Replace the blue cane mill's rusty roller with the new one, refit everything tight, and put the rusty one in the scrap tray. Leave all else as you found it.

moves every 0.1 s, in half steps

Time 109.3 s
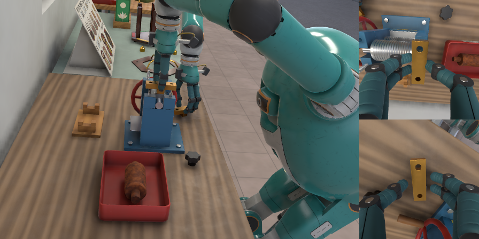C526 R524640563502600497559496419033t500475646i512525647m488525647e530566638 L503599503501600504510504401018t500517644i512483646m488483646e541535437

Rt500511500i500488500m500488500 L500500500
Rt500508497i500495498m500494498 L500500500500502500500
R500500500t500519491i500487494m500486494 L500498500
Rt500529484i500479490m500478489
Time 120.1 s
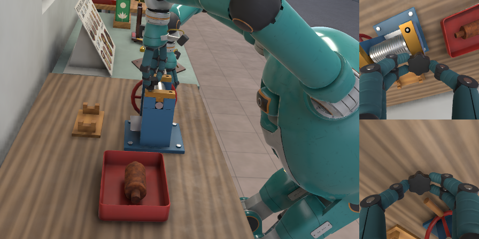C526 R503632576500600500585500448030t500477644i512524646m488523646e535564643 L496596502500600501458501409030t500523644i512477646m488477646e541532442

R505396489500464500500 L498502500498620500500
R509380480500446500500 L498502500498620500500
R511380472500434500500e493458478 L498502500500618500500e491518496
R514386466502434500500 L498502501500618500500
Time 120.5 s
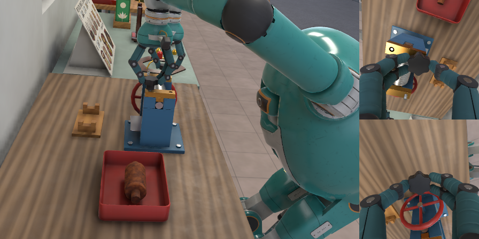C526 R505606571499600500599501487030t500477644i512524646m488523646e535557640 L496596502500600501403500476030t500523644i512477646m488477646e538537440

R517396463502442500500 L498502501500620500500
R513424470500458498500 L498502501498620500500
R507454481500476498500 L498502501498618500500
R502478490500490500500 L498502501500618500500e493516496
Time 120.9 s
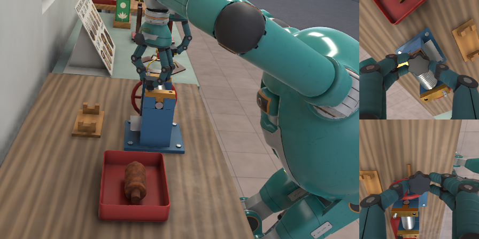C526 R508592566500600500599500514030t500477644i512524646m488523646e532551634 L496596502501600500415501552030t500523644i512476646m488476646e536542440

L498502501500618500500
L500502502500620500500t500471487i500525490
L500502502500620500500
L500502502500618500500e495516497
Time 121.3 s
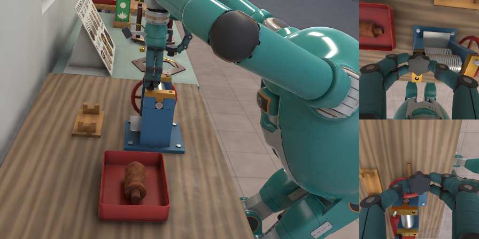C526 R508591565500600500599500515030t500477644i512524646m488523646e532551633 L496596502500600500499500600030t500523644i512477646m488477646e534546439

L500502502500618500500
L500502502500620500500
L500502502500620500500
L500502500498620500500e494514501
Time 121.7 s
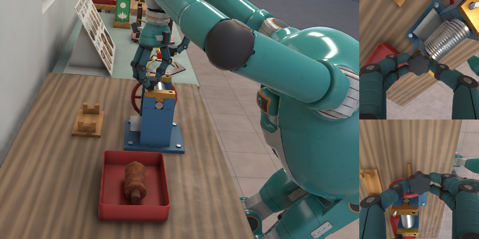C526 R508591565500600500599500515030t500477644i512524646m488523646e532551633 L496596502500600500577500563030t500523644i512477646m488477646e533550438

L500502500498618500500
L500502500499618498500
L500502500500620498500t500477491i500519493m500519493e496512499
L500502500500620500500t500492498i500507499m500507499
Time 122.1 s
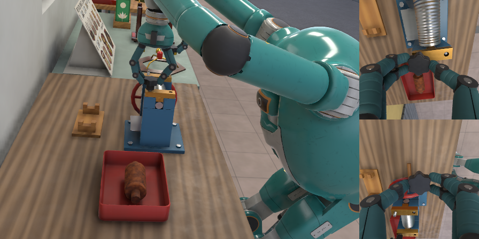C526 R508591565500600500599500515030t500477644i512524646m488523646e532551633 L496596502500600500598500479030t500524644i512477646m488477646e531553438

L500502500500612500500t500501500i500499500m500499500
L500502500498570500500t500502500i500498500m500498500
L500504500498516500500t500503500i500497500m500497500
L500502500500454500500t500503500i500497500m500496500
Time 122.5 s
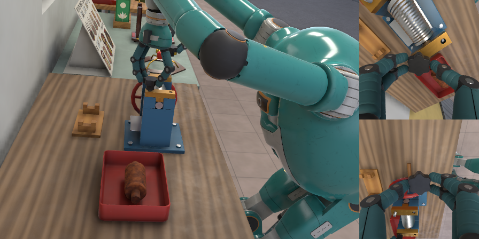C526 R508591565500600500599500515030t500477644i512524646m488523646e532551633 L496596502500600500585500447036t500527645i512474646m488474646e531555438

L500500502502406500500m500497500
L500498500502386500500t500502500i500498500m500497500e506482499
L500500500502382500500
L498500501500382500500t500501500i500499500
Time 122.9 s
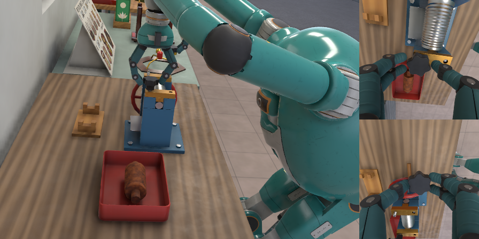C526 R508591565500600500599500515030t500477644i512524646m488523646e532551633 L496596502500600500596500528041t500529645i512471646m488471647e532553438

L498500500500382500500i500499500e508478502
L500500500501382502500
L500498500501382502500t500501501i500499500
L500500500500382500500
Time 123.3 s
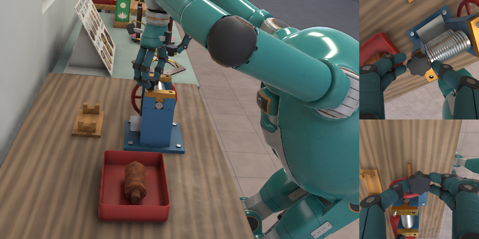C526 R508591565500600500599500515030t500477644i512524646m488523646e532551633 L496596502499600500549500587043t500530645i512471646m488470647e533549438

L500500500500382500500
L500500500500382502500e510478500
L500500500500382502500
L500500500500382500500
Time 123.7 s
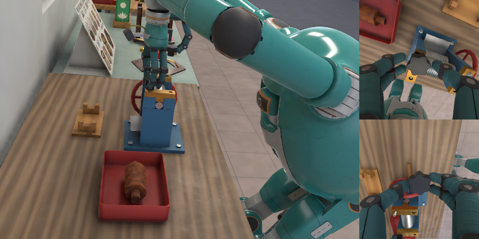C526 R508591565500600500599500515030t500477644i512524646m488523646e532551633 L496596502500600499462500593043t500531646i512470646m488470647e535545439

L500500500502382500500
L500500500501382502500e511474505
Rt500529487i500474490 L500500500500382502500
L502498500500382500500
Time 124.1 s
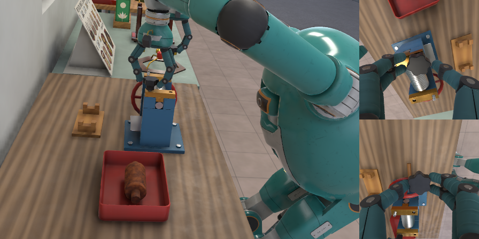C526 R508591565500600500599500515030t500477644i512524646m488523646e532551633 L496596502500600499402500518043t500531646i512470646m488470647e537540440

L500500500500382500500
L500500500502382500500
L500500500502382500500e513476507
L500500500500382500500
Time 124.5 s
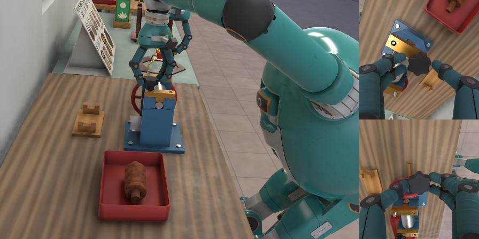C526 R508591565500600500599500515030t500477644i512524646m488523646e532551633 L496596502501600500424501435043t500531646i512470646m488470647e539536441

L500498502500382500500t500495500i500504500m500504500
L500500500500382500500i500505500m500505500
L500500498500390500500t500499500m500505500
L500500500500432502500i500504500m500505500
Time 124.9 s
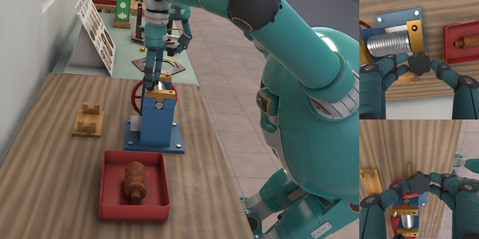C526 R508591565500600500599500515030t500477644i512524646m488523646e532551633 L496596502501600500495500400036t500528646i512475646m488475647e541532443

L500500500500476502500t500498499i500501500m500501500
L500500500t500485496i500508498m500509498
L500500500500508500500t500474490i500516494m500517494
L500500500500550498500t500476491i500516495e497506497
